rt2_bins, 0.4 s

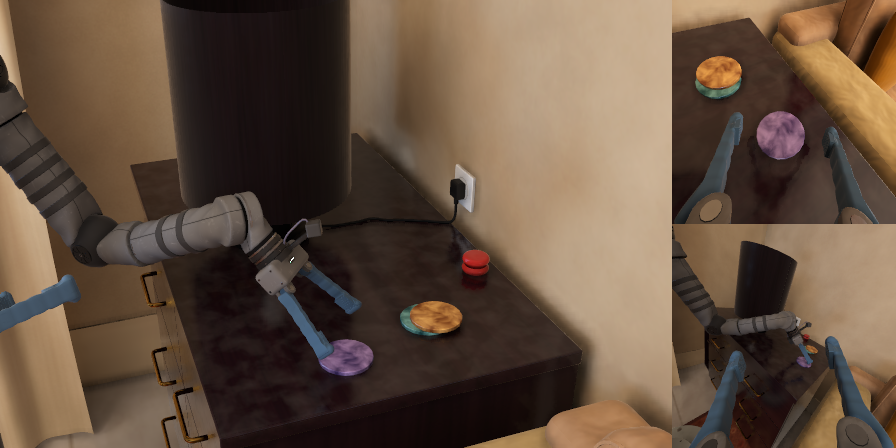R 340 -237 299, 44 89 -9, 83 -36 43, 124. L 699 63 64, 68 -18 -71, -26 -97 0, 124. Camera 803 -1090 866, -8 88 -46, 100 9 -1

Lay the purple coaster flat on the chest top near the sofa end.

0 128 128 128 128 128 128 0 139 126 103 128 128 128 1
